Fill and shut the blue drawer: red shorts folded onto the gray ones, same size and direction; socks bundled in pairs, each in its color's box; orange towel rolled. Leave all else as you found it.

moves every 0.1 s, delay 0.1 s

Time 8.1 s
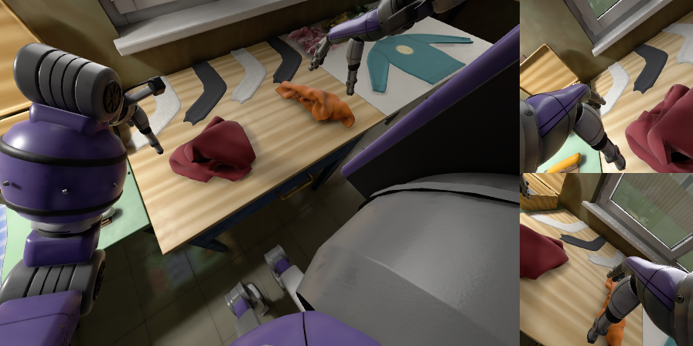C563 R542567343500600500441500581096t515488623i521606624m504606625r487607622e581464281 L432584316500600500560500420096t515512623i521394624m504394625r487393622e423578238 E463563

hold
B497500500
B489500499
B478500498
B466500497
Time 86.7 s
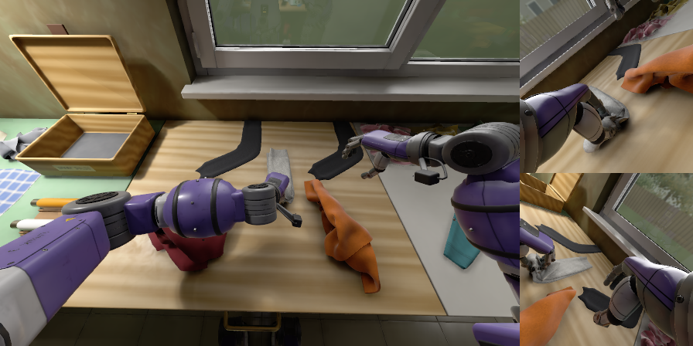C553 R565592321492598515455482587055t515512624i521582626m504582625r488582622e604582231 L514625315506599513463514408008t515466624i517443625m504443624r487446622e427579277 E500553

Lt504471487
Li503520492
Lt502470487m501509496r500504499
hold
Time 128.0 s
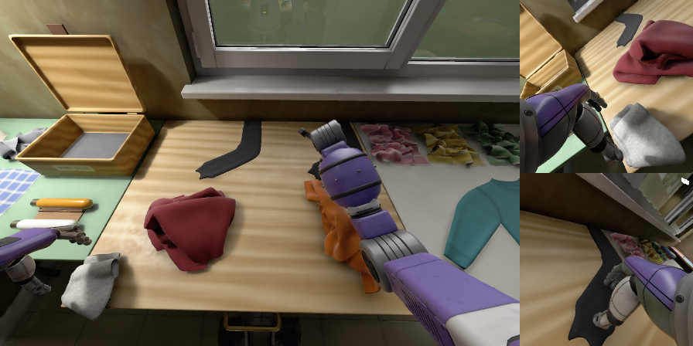C553 R562624348502600501580497559060t515509624i521584626m504584625r488585622e563594262 L390608265499599483491483402085t515503624i521403626m504403626r487402622e380508194 E500553

hold
hold
L501495510501503500500t500496500i500502500m500503500r500503500
L501488521502506500500t500491500i500508500m500508500r500509500
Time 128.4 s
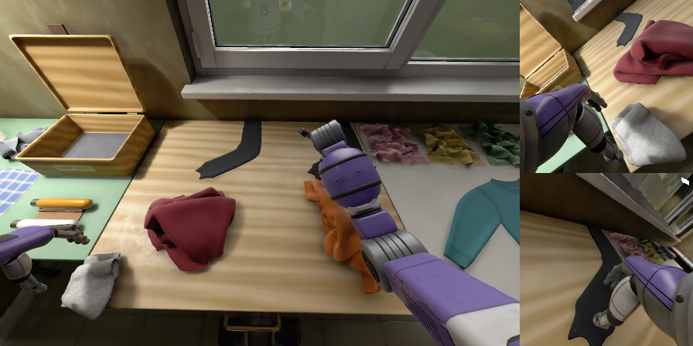C553 R562624348502600501580497559060t515509624i521584626m504584625r488585622e563594262 L390607266498598482490482402085t515503624i521403626m504403626r487402622e380508194 E500553

L503483529502508499500t500489500i500511500m500512500r500512500
L505481533503509499500t500495500i500509500m500505500r500505500
L507481536503510499500t500496500i500503500m500505500r500504500
L508483535503511499500i500499500m500501500
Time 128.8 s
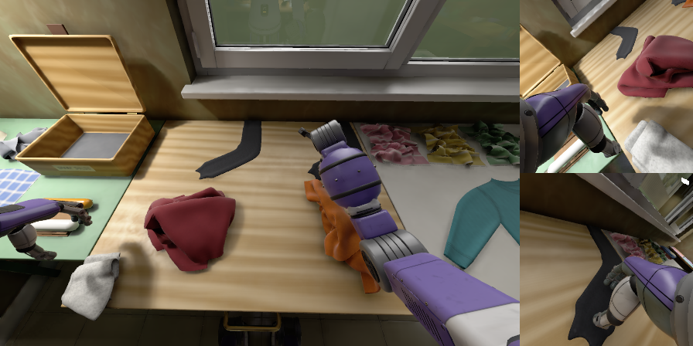C553 R562624348502600501580497559060t515509624i521584626m504584625r488585622e563594262 L392600279497599486478486404065t515493624i521415626m504413626r487413622e378509199 E500553

L510487535503511499500t500493500i500501500m500503500
L511491534503510500500t500499500i500500499m500501500
L513496532503509499500t500496500i500503500m500503500
L515499532503508499500t500502500i500501500m500500499
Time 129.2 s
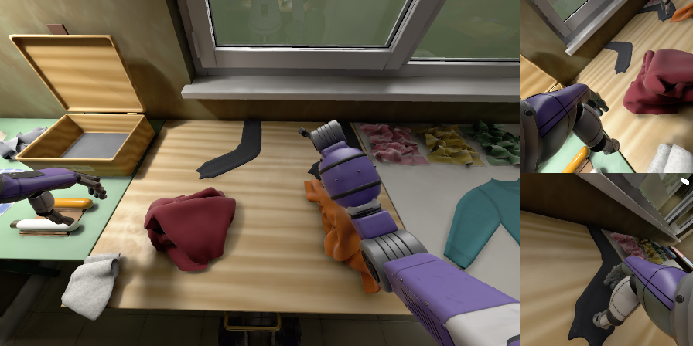C553 R562624348502600501580497559060t515509624i521584626m504584625r488585622e563594262 L396595294497600491462490408059t515489624i521415625m504416626r487415622e374516208 E500553

L518500531503507499500
L521500530502506499500m500499500
L526499531502507499500
L527500531502507499500
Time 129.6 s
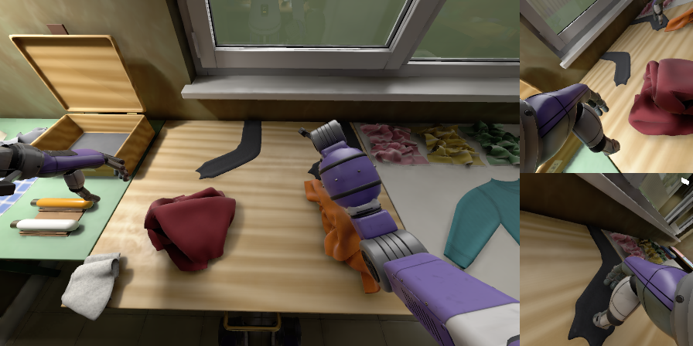C553 R562624348502600501580497559060t515509624i521584626m504584625r488585622e563594262 L405595308498600494452494412060t515490624i521416625m504416625r487415622e372525220 E500553

L530500530503507499500
L531500529503507499500
L532500528502506499500
L533500528502506499500e509517534
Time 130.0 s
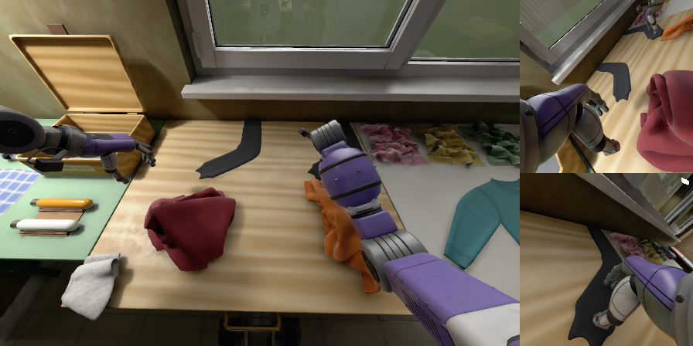C553 R562624348502600501580497559060t515509624i521584626m504584625r488585622e563594262 L418595321499600498443498418060t515490624i521416625m504416625r487415622e373535234 E500553

L531500526502507499500e510514531
L531500525502507499500e512513531
L530501524502507499500
L529501523502506499500
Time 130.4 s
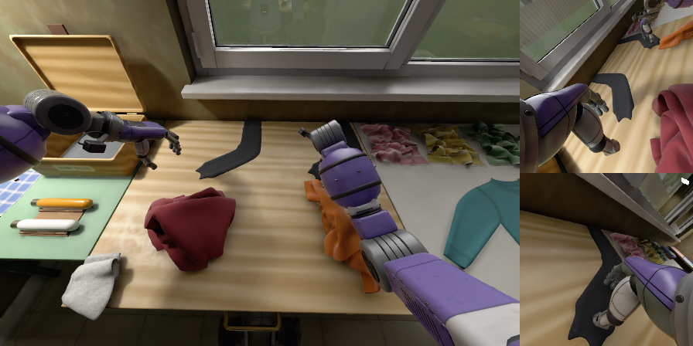C553 R562624348502600501580497559060t515509624i521584626m504584625r488585622e563594262 L432595332501600500435500424060t515490624i521416625m504416625r487415622e378542249 E500553

L531506522502505499500
L532512523501505499500
L532520522500505500500
L531525521500504500500
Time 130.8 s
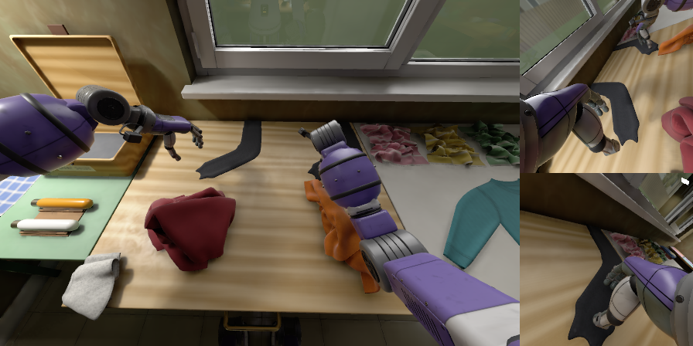C553 R562624348502600501580497559060t515509624i521584626m504584625r488585622e563594262 L446599342502600501429502430060t515490624i521416625m504416625r487415622e386548262 E500553

L527530517501504500500
L521532513501504500500
L511534507501503500500e514513509
L504535502501502500500
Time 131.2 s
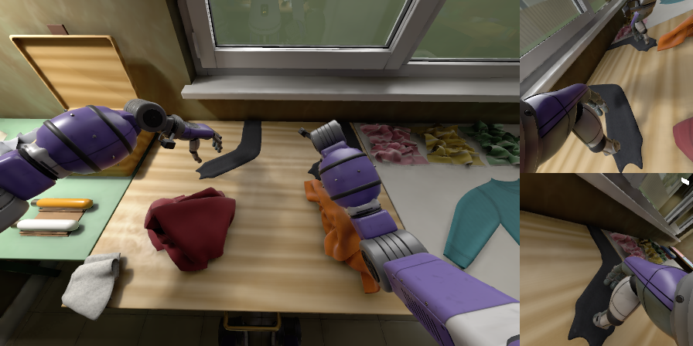C553 R562624348502600501580497559060t515509624i521584626m504584625r488585622e563594262 L456612349502600501425502434060t515490624i521416625m504416625r487415622e396556272 E500553

L500530500
L500523500
L500513500
hold
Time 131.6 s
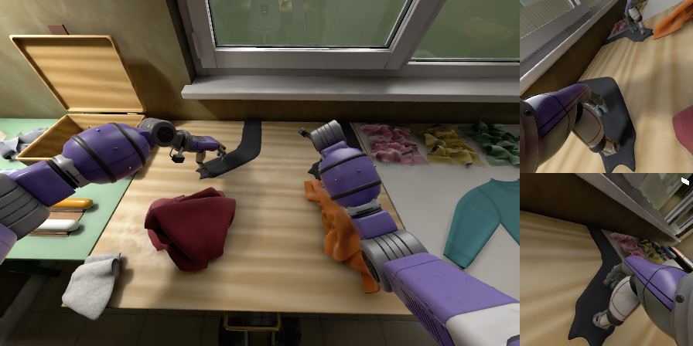C553 R562624348502600501580497559060t515509624i521584626m504584625r488585622e563594262 L457624349502600502424502435060t515490624i521416625m504416625r487415622e400561272 E500553

hold
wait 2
R500503500 L500503500
R500506500 L500506500
R500507500 L500507500
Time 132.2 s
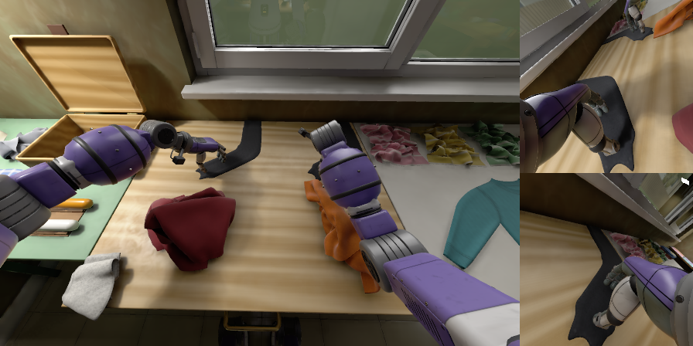C553 R562624348502600501580497559060t515509624i521584626m504584625r488585622e563594262 L457624349502600502424503435060t515490624i521416625m504416625r487415622e400562272 E500553

R500506500 L500506500
R500504500 L500504500
hold
hold
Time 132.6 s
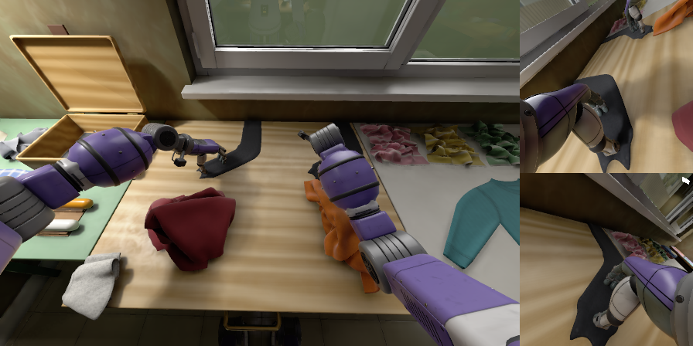C553 R562626349502600501580497559060t515509624i521584626m504584625r488585622e563594262 L457626350502600502424503435060t515491624i521416625m504416625r487415622e400562272 E500553

Rt500505500i500497500m500496500r500496500 Lt500496500i500504500m500504500r500504500
Rt500506500i500496500m500495500r500495500 Lt500495500i500505500m500505500r500505500
Ri500495500m500495500r500495500 Li500505500m500505500r500505500
Rt500505500i500495500m500495500r500495500 Lt500495500i500505500m500505500r500505500
Rt501505500i500495500m500495500r500495500 Lt500495500i500505500m500505500r500505500
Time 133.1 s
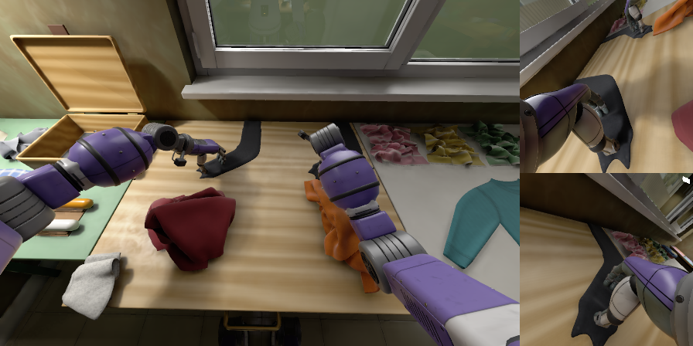C553 R562626349502600501580498559053t514512624i521580626m504580625r488580622e563594262 L457626350502600502424502435054t515489624i521420626m504420625r487420622e401562273 E500553

Ri500494500m500495500r500495500 Lt500495500i500505500m500505500r500505500
Rt501505500i500494500m500495500r500495500 Lt500495500i500506500m500505500r500505500
Ri500494500m500495500r500495500 Lt500495500i500506500m500505500r500505500
Rt500505500i500494500m500495500r500495500 Lt500495500i500506500m500505500r500505500
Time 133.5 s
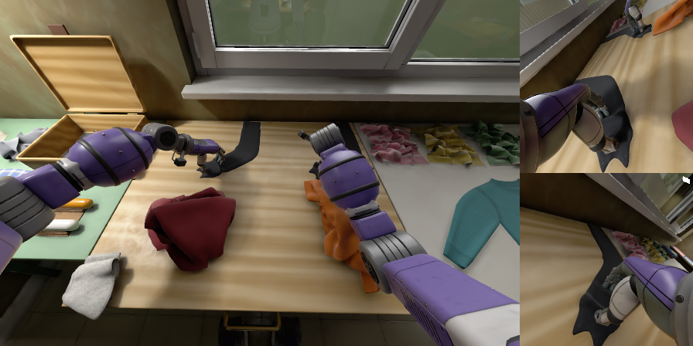C553 R562626349502600501580498559043t515515624i521573626m504573625r488574622e563594262 L457626350502600502424502435045t515486624i521427626m504426625r487426622e401562272 E500553

Rt500505500i500494500m500495500r500495500 Lt500495500i500506500m500505500r500505500
Rt500505500i500494500m500495500r500495500 Lt500495500i500506500m500505500r500505500
Rt500505500i500493500m500495500r500495500 Lt500494500i500506500m500505500r500506500
Rt500505500i500493499m500495500r500495500 Lt500494500i500506500m500505500r500506500
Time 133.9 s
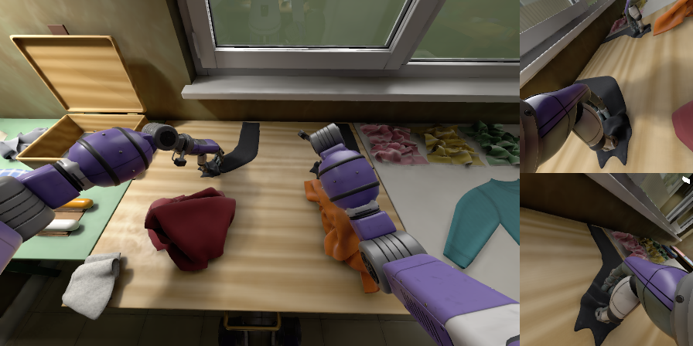C553 R562626349502600501580498559032t515519624i521566626m504567625r488567622e563594262 L457626350502600502424502435034t515483624i521434626m504433625r487433622e401562272 E500553

Rt500506500i500493499m500495500r500495500 Lt500494500i500507500m500505500r500506500
Rt500506500i500494500m500495500r500495500 Lt500494500i500507500m500505500r500506500
Rt500506500m500495500r500495500 Lt501494500i500507499m500505500r500506500
Rt501506500i500495500m500495500r500494500 Lt501493500i500508499m500505500r500506500
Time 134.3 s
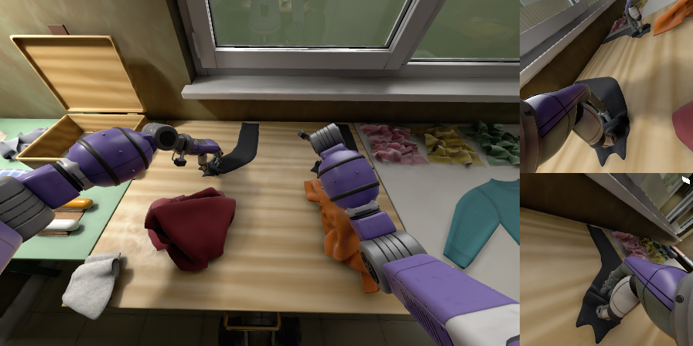C553 R562626349502600501580498559020t514524625i521558625m504560625r488561622e563594262 L457626350502600502424503435022t514477625i521441626m504439625r487440622e401562272 E500553

Rt501507500i500494500m500495500r500494500 Lt501493500m500505500r500506500
Rt500507500i500494499m500495500r500494500 Lt500493500i500506500m500505500r500506500
Rt500507500i500493498m500495500r500494500 Lt500493500i500505499m500505500r500506499
Rt500507500m500495500r500494500 Lt500492500i500505499m500505500r500505499
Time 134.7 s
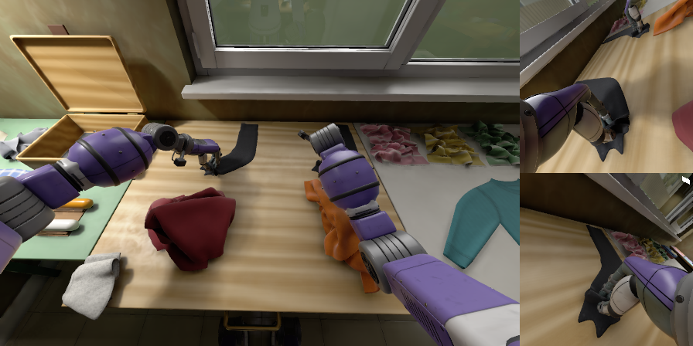C553 R562626349502600501580498559007t515531625i521552626m504554625r488553622e563594262 L457626350502600502424503435008t515471625i521449625m504446625r487448622e400562272 E500553

Rt500508500m500495500 Lm500505500
Rt500505498i499500500m500499499 Lt501493498i499502499m500501499
Rt501512496i499496498m500496498 Lt501486496i499507497m500504498
Rt501518494i499492497m501494497 Lt502480494i499509496m501505497
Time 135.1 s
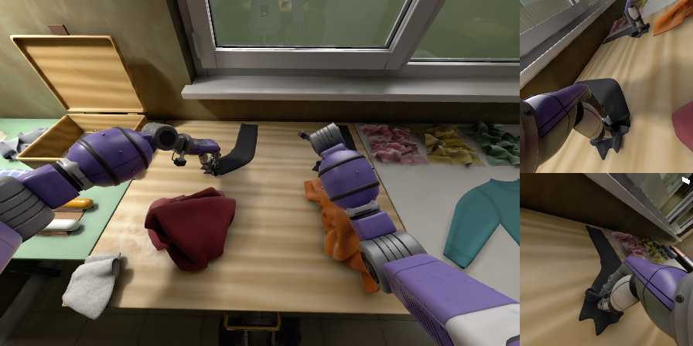C553 R562626349502600501580498559002t515533626i521550625m504551626r487548622e563594262 L457626350502600502424503435004t514469626i521451625m504450626r487452621e400562273 E500553

Rt502520494i499490496 Lt502478493i499510496m501506497
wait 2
Lm500505498
L500503500i498509496
R497501501 L500496500
R492499503 L499487500500500499500
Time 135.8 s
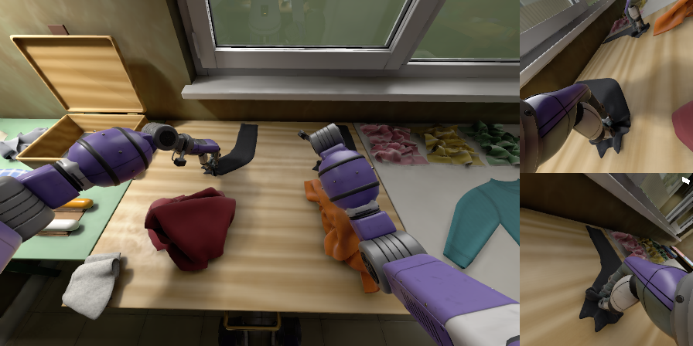C553 R562626349502600501580497559000t515535625i521549625m504551626r488547622e563594262 L457626350502600502424503435002t514468625i521452625m504450626r487452621e400562272 E500553

R486496504 L498476501501500498500
R482494504 L497470501502500498500
R480494503 L497467501502500498500
R478496502 L497467502502500498500e491485498
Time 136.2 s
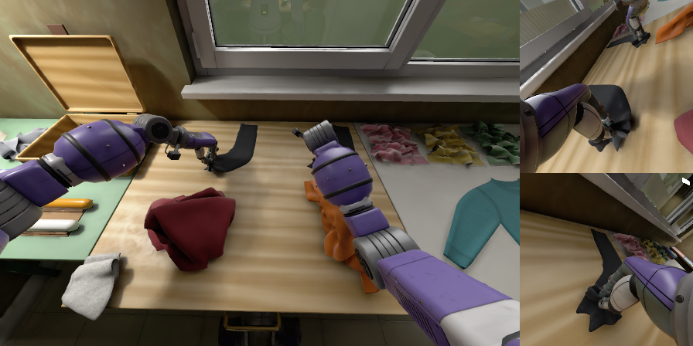C553 R557625350502600501580498559000t515536625i521549625m504551626r488547622e560593264 L456617350504600503424505435002t514468625i520452625m504450626r487452621e398559271 E500553

R477497501 L497468503502500497500
R475498500500501500500 L496468503503500496500
R472500499e485498506 L495468503503500495500
R469500499500501500500e484498506 L495468504504499495500
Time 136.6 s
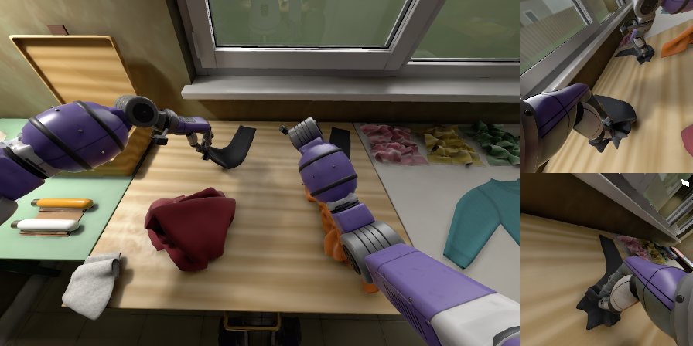C553 R547623351502600501581498559000t515536625i521549625m504551626r488547622e553593266 L455603351508599507424511435002t514468625i520452625m504450626r487452621e394554270 E500553

R468500499 L495469505504499495500
R465500498500501500500 L495468506504499495500
R466500498500501500500 L494469506505499495500
R466500499e486492509 L495469507505499495500
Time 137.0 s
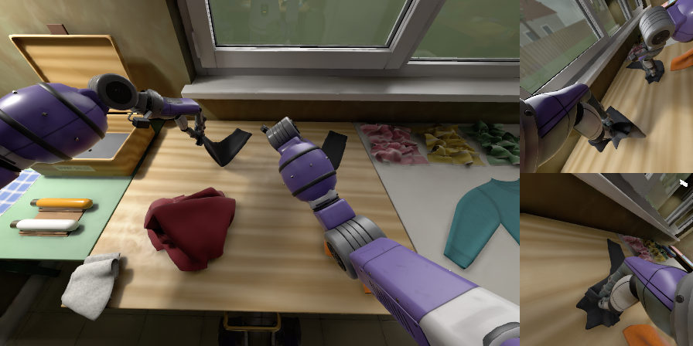C553 R533623350502600501582497558000t515536625i521549625m504551626r488547622e545592269 L453588353515598513427520435002t514468625i520452625m504450626r487452621e391550268 E500553

R469500499e493490511 L495470507504499495500
R473501498e493491509 L495470507504499495500
R473500494500498501500e494494506 L495468508505499495500m501506497
R473499489500496501500e497497503 L495466509505499495500
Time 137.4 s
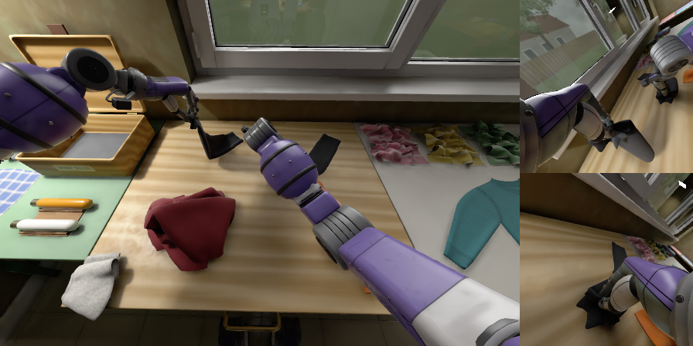C553 R519623349503600501582497557000t515536625i521549625m504551626r488547622e540588272 L451575356522595520429530436002t514468625i520452625m503450626r487453621e389547267 E500553

R476500484500495500500e502499501 L495467508504498495500
R478501480499495500500e502502498 L495467509504498495500
R480501476499495500500e500507493 L495468509505499495500
R482500475500495500500e499509489 L497472508505499495500
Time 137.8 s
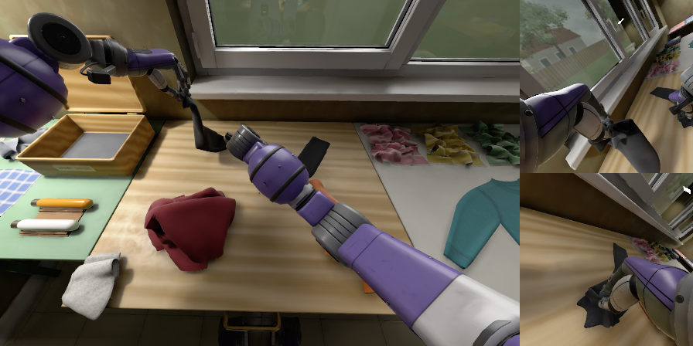C553 R508623343502600502578497563000t515536625i521549625m504550626r488547622e540588273 L449560361529592527434540437002t514468625i520452625m504450626r487453621e389544268 E500553

R484500474500495501500e500510488 L498475508504499496500
R487500474499495501500 L499477507503499497500
R490501473499494500500 L499481507503499497500
R491501471500494500500 L499482507503500497500
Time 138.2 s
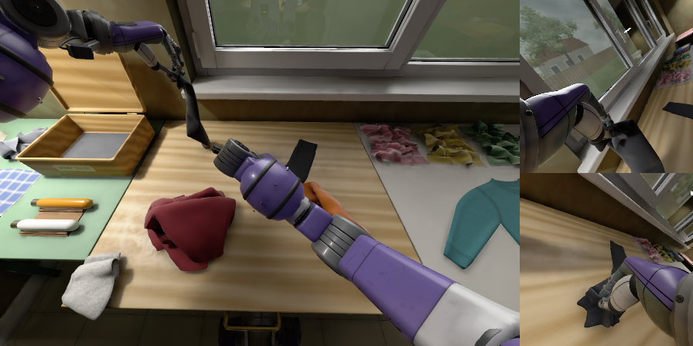C553 R501623332502600502573498568000t515536625i521549625m504550626r488547622e540592268 L448549364534588533437547438002t514468625i520452625m504450626r487453621e390542270 E500553

R493503468500494500500 L500485505502500498500
R495502467500494500500e499517472 L500487505502500498500
R497502472499496500500e494516470 L499491504502500498500
R498502479499497500500e495511476 L499494502
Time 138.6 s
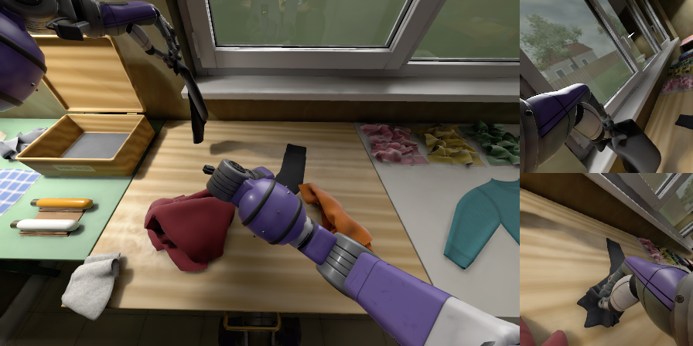C553 R498624318501600502566497575000t515536625i521549625m504550626r488547622e541598259 L448541367537586536439551440002t514468625i520452625m504450626r487453621e392541272 E500553

R499501488e498506487
L500500501501500500500
R500500500500500499500
L500500500
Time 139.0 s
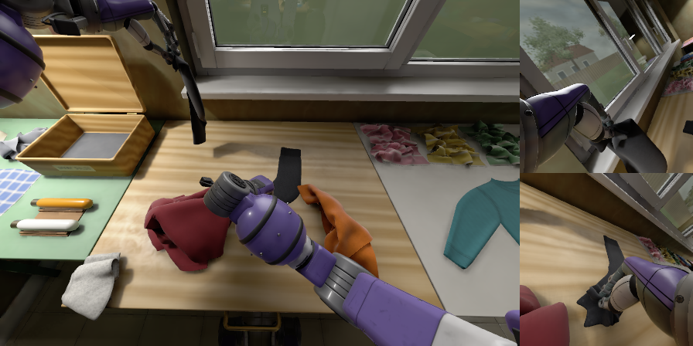C553 R497624312501600502564498577000t515536625i521549625m504550626r488547622e540601252 L448540368538585537439553441002t514468625i520452625m504450626r487453621e392540273 E500553

hold
hold
hold
hold
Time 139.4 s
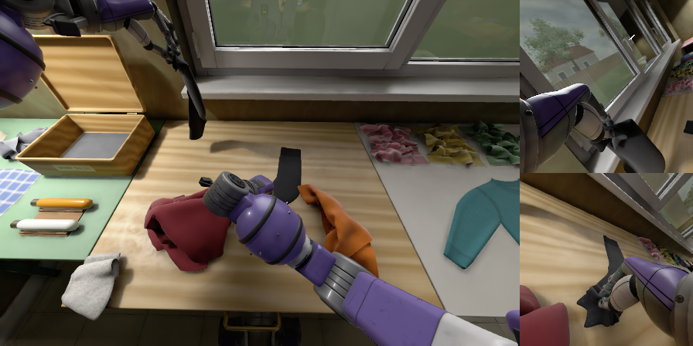C553 R497624312502600502564497577000t515536625i521549625m504550626r488547622e540601252 L448540368538585537439553441002t514468625i520452625m504450626r487453621e392541273 E500553

hold
R500499500t501515495i499492497m500496498r500501500
Rt500504498i500504501m500506500r499511501
R500499500t500489499i500518501m500521501r499521501
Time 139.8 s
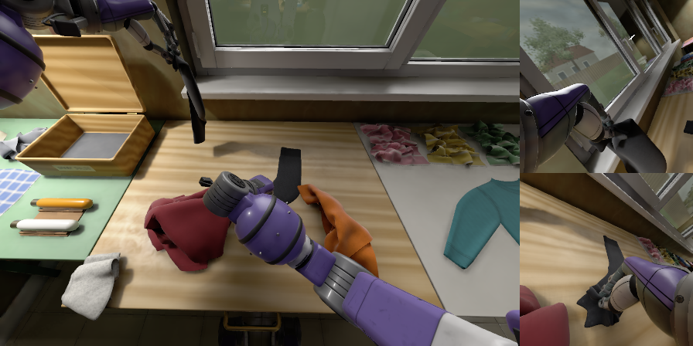C553 R497624312502600502564497577000t515536625i521550625m504550626r488548622e540601252 L448540368538585537439553441002t514468625i520452625m504450626r487453621e392541273 E500553

Rt500483500i500521501m500522500r500522501
Rt500483500i499517500m500515499r501513499
Rt500491500i500510499m500506499r501508498
Rt500497500
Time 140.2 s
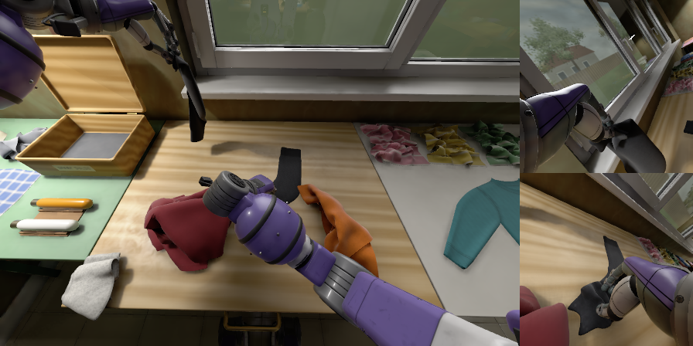C553 R497624312502600502564497577034t515522624i521570627m504572626r487571623e540601252 L448540368538585537439553441002t514468625i520452625m504450626r487453621e392541273 E500553

Rr500503500
hold
hold
hold
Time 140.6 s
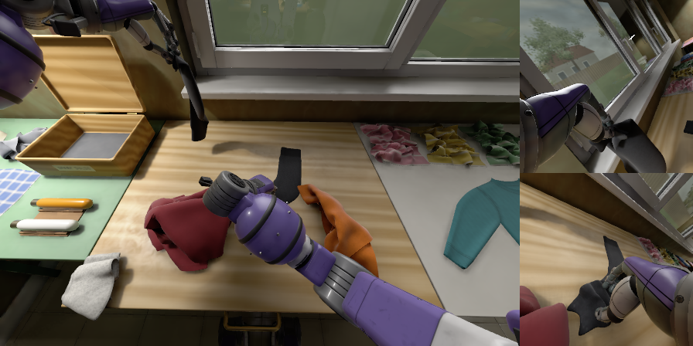C553 R497624312502600502564497577040t515519624i521574626m504574625r488575622e540601252 L448540368538585537439553441002t514468625i520452625m504450626r487453621e392541273 E500553

R501486501501499500500e487503488
R504472502501497499500e478504482
R509466501502494499500e485503487
R515468501503491498500e500502495
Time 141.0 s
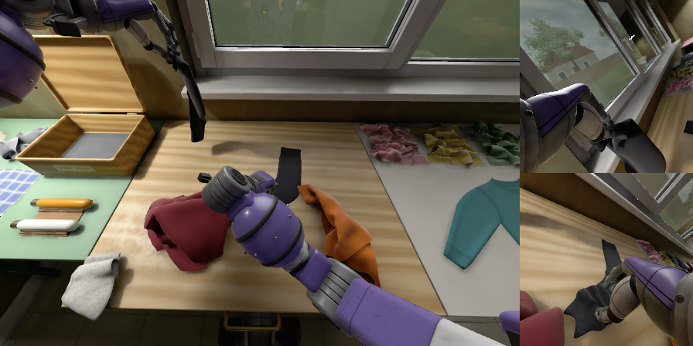C553 R498618313502600503562497578040t515519624i521574626m504574625r488575622e535602249 L448540368538585537439553441002t514468625i520452625m504450626r487453621e392541273 E500553

R522473502503486498500e518502501
R529478502502483498500e533503503
R536483502502482499500
R541484502503481499500
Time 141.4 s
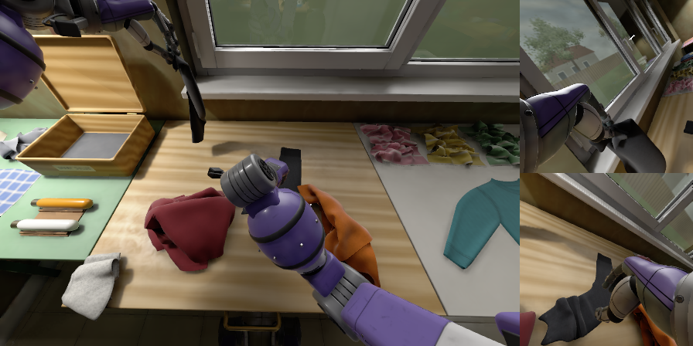C553 R507606314503600507546492588040t515519624i521574626m504574625r488575622e541603248 L448540368538585537439553441002t514468625i520452625m504450626r487453621e392541273 E500553

R544486502503481499500
R545488502502482499500
R543490502502482499500
R542491503502481500500e551490486
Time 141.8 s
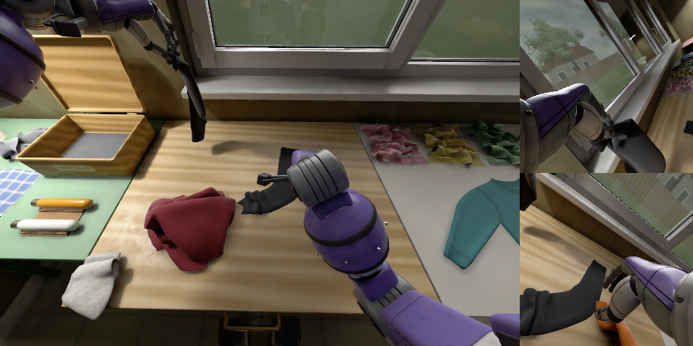C553 R526600315502599512519488597040t515519624i521574626m504574625r488575622e561603245 L448540368538585537439553441002t514468625i520452625m504450626r487453621e392541273 E500553

R539492503502482500500e549486485 Le499496499
R538492505501482500500e545483485
R537492506501481501500e541482485
R537493507501481501500
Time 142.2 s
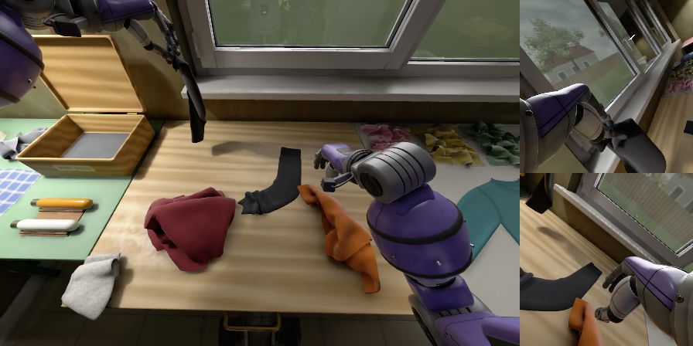C553 R543596316499599515491485598040t515519624i521574626m504574625r488575622e582597238 L448540368538585537439553441002t514468625i520452625m504450626r487453621e392540272 E500553

R537494509501482501500
R536495510501482501500
R530497508501485500500
R521498505501490500500
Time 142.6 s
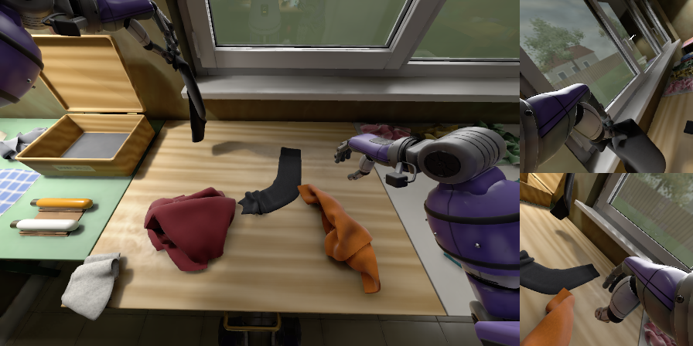C553 R559593320494599515463484592040t515519624i521574626m504574625r488575622e597588233 L448540367538585537439553441002t514468625i520452625m504450626r487453621e392540272 E500553

R511499503501495501500
R503500501
R499501500500500500500
hold
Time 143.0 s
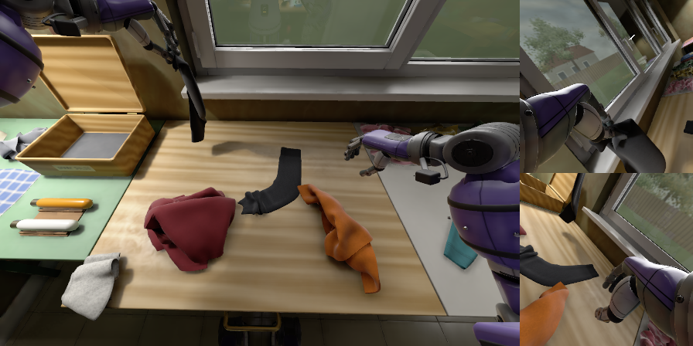C553 R565592321492598516455482587040t515519624i521574626m504574625r488575622e601585232 L448540367538585537439553441002t514468625i520452625m504450626r487453621e392540272 E500553

R500500500
L502500500
L508500501500501500500
L515500502500503500500
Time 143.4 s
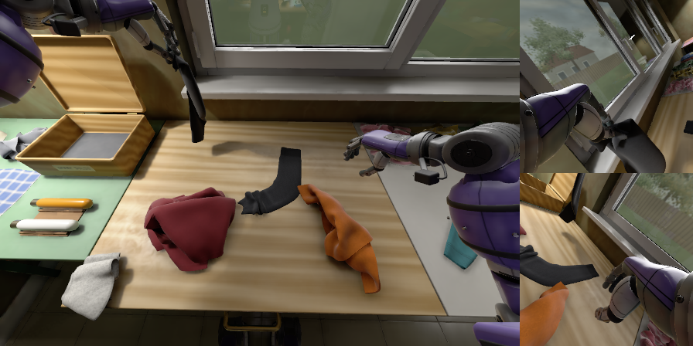C553 R565592321492598516455482587040t515519624i521574626m504574625r488575622e601585232 L448540367538585537439553441002t514468625i520452625m504450626r487453621e392540272 E500553

L521500503500505499500
L526500503500505499500
L527500503500505500500
L527500503501506500500
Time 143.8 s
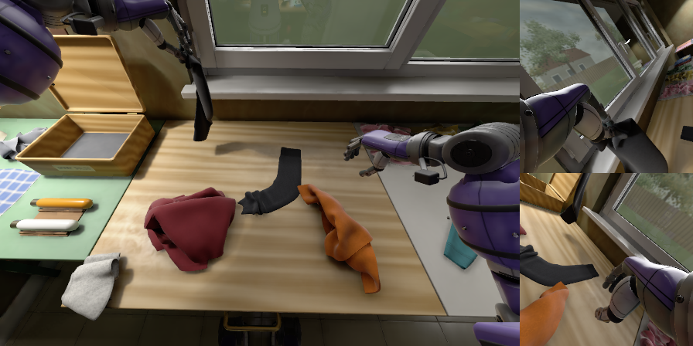C553 R565592321492598516455482588040t515519624i521574626m504574625r488575622e601585232 L457540368541584535436553445002t514468625i520452625m504450626r487453621e396540277 E500553

L527500502501506499500
L528500502501505499500
L527500502500505499500
L527499502500505499500e514497511
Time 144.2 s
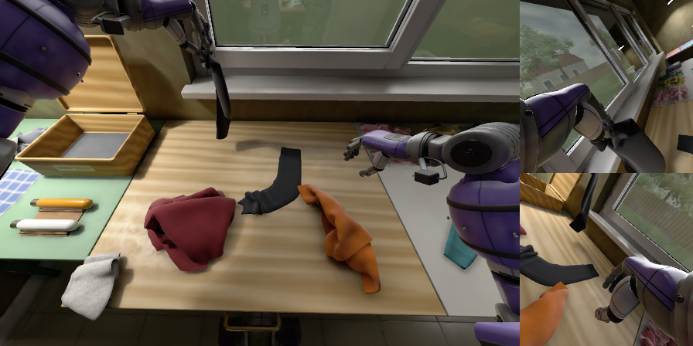C553 R565592321492598516455482588040t515519624i521574626m504574625r488575622e601585232 L469540369544584532432554451002t514468625i520452625m504450626r487453621e402541282 E500553

L527499502501506499500
L527500502501506500500
L527501502500505500500
L527500502501505499500
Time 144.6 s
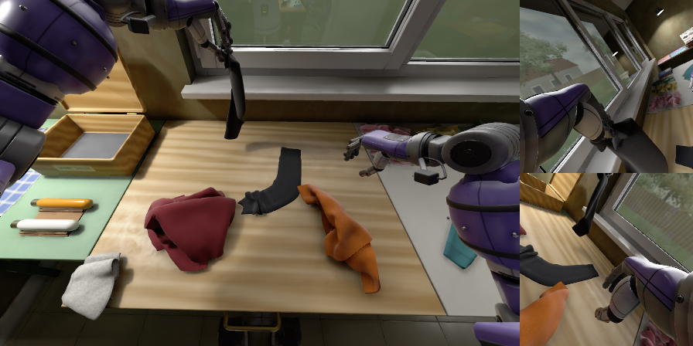C553 R565592321492598516455482588040t515519624i521574626m504574625r488575622e601585232 L481540370547583528428555457002t514468625i520452625m504450626r487453621e409541287 E500553

L526500502501505499500
L527500502500505500500
L529500502500505500500
L530501502500504500500
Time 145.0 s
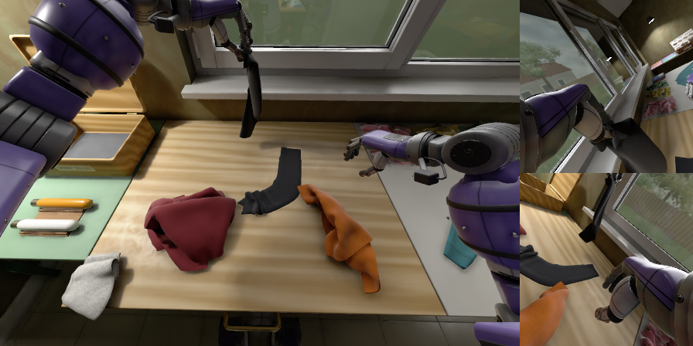C553 R565592321492598516455482588040t515519624i521574626m504574625r488575622e601585232 L493540371550583525426556463002t514468625i520452625m504450626r487453621e418541292 E500553

L531503502500504500500
L533504501501504500500e522497508
L534504501501504500500e523495508
L533504501500504500500
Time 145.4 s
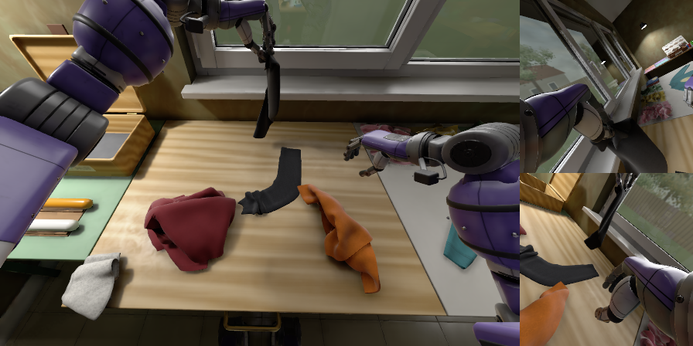C553 R565592321492598516455482588040t515519624i521574626m504574625r488575622e601585232 L507541371551583521423556468002t515468625i520452625m504450626r487453621e428540296 E500553

L532506501500504499500
L531507501500504500500
L528508500500504500500
L525508500501504500500
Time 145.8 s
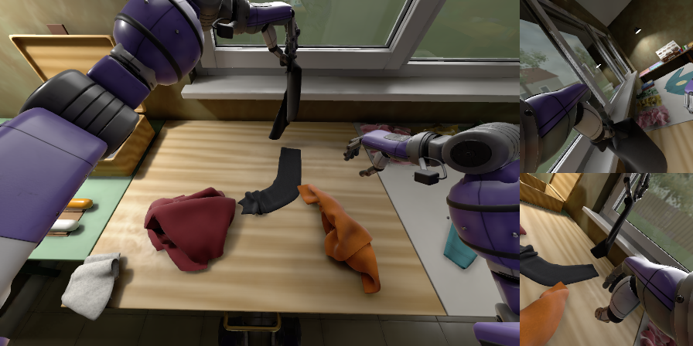C553 R565592321492598516455482588040t515519624i521574626m504574625r488575622e601585232 L521544371553583518422556473002t515467625i520451625m504450626r487453621e440539298 E500553

L521509499501504500500
L516509499500503500500
L510512497500503501500
L507514494500502502500
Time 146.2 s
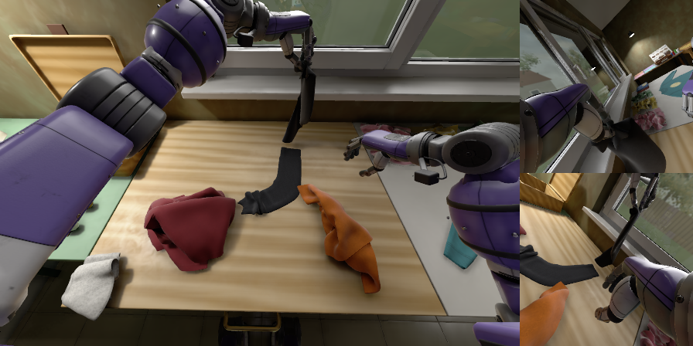C553 R565592321492598516455482588040t515519624i521574626m504574625r488575622e601585232 L530547371554583515420556478002t515467625i520451625m504450626r487453621e450539299 E500553

L505519488499501503500
L503520486499500503500
L501513491
L500505496
